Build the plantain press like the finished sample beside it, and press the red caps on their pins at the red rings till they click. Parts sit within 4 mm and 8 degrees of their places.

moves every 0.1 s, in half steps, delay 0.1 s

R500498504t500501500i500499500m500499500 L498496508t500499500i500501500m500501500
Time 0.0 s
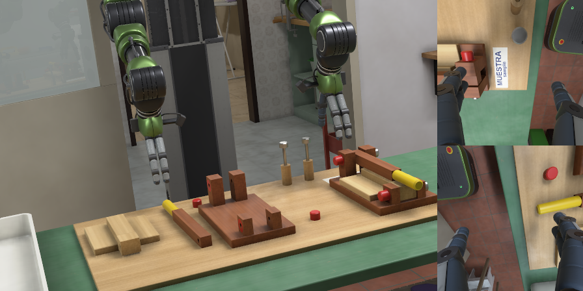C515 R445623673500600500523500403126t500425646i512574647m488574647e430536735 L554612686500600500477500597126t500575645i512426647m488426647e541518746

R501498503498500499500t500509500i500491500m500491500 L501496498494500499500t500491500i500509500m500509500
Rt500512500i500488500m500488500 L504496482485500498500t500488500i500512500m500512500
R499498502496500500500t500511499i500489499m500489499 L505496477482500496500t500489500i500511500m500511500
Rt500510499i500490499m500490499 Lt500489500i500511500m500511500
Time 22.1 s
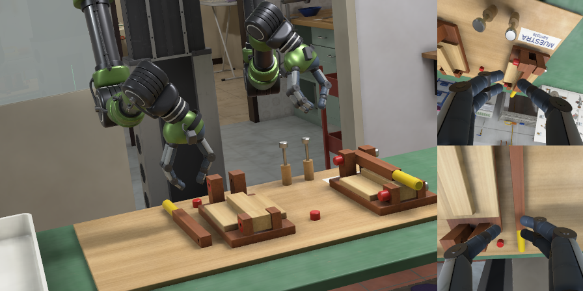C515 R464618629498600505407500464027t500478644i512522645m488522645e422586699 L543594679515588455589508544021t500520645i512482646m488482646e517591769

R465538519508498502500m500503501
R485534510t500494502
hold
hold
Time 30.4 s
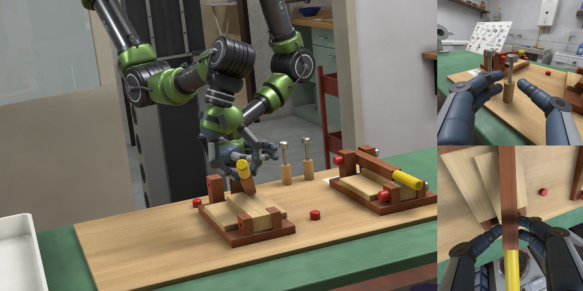C515 R498611608528596495594474520018t500482645i512518647m488516645e448570682 L513625687580500440440500420021t500520645i512482646m488482646e541586780

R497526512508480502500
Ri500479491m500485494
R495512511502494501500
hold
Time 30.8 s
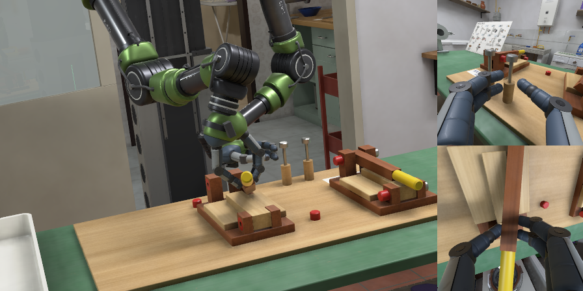C515 R498614609527596502592474529018t500482645i512519647m488515645e448570681 L513625687580500440440499420021t500520645i512482646m488482646e541586780

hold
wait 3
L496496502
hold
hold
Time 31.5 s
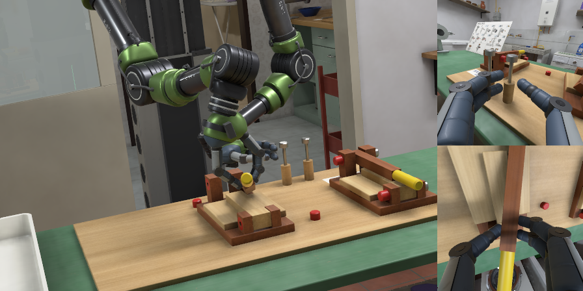C515 R498614609527596503592474530018t500481645i512519646m488515645e448570681 L513625687580500440440499420021t500520645i512482646m488482646e541586780

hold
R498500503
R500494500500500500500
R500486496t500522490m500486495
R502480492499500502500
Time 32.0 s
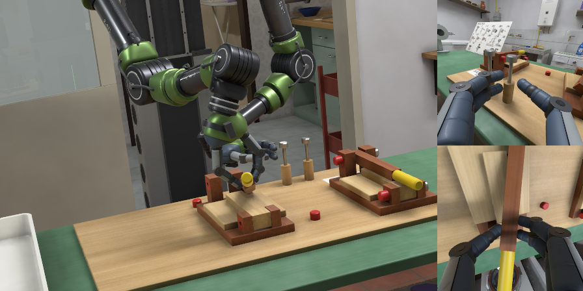C515 R498614609527596503592474530018t500481645i512518646m488515645e448570681 L513625687580500440440499420021t500520645i512482646m488482646e541586780

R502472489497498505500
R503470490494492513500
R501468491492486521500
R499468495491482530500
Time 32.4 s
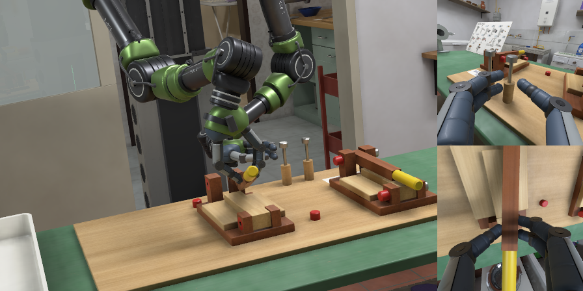C515 R498610607521598502592479533018t500482645i512518646m488516646e450567679 L513625687580500440440499420021t500520645i512482646m488482646e541586780

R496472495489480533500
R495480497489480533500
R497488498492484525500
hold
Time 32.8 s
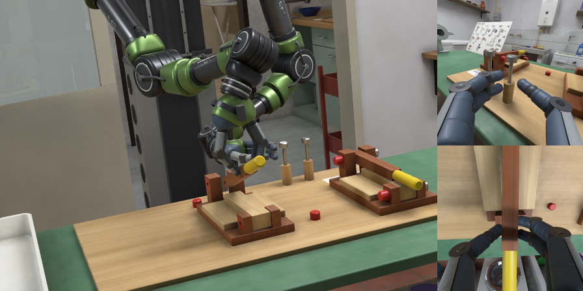C515 R498606606505600498590497543018t500482645i512518646m488516646e455565679 L513625687580500440440499420021t500520645i512482646m488482646e541586780

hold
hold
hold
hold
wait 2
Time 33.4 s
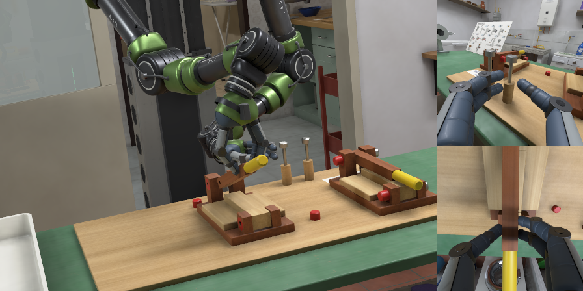C515 R497606606502600497589500545018t500482645i512518646m488516646e456565680 L513625687580500440440499420021t500520645i512482646m488482646e541586780

R497498501
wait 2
R501504503499504502500
R507508504497506505500
R511514505497508510500
R514514504495508511500
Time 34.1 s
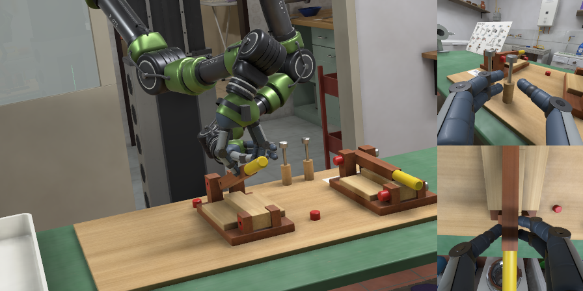C515 R498608606499600496590502543018t500482645i512518646m488516646e457564680 L513625687580500440440499420021t500520645i512482646m488482646e541586780

R511518502
R507524500498504503500
R505528496497502501500
R502530492497502498500
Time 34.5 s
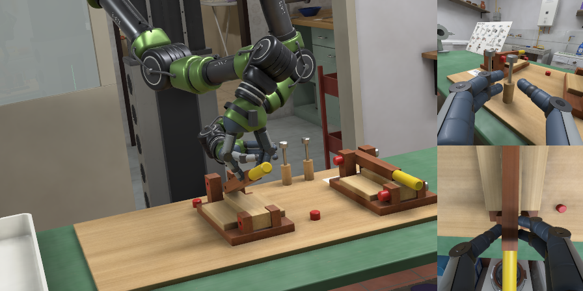C515 R500611606496600494591506540018t500482645i512518646m488516646e459562679 L513625687580500440440499420021t500520645i512482646m488482646e541586780

R502534492497500498500
R500536493495500497500
R500538496
R500538496494500499500
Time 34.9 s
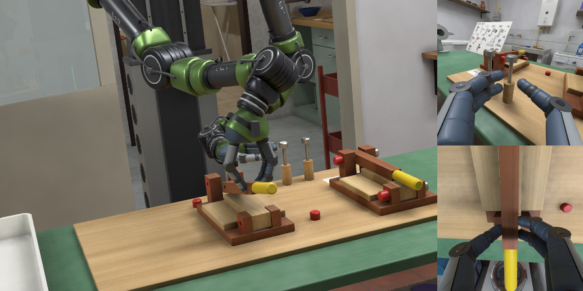C515 R501617604497600492592506540018t500482645i512518646m488517646e459561679 L513625687580500440440499420021t500520645i512482646m488482646e541586780

R499536497
R499532497
R497526501497500498500
R497520501
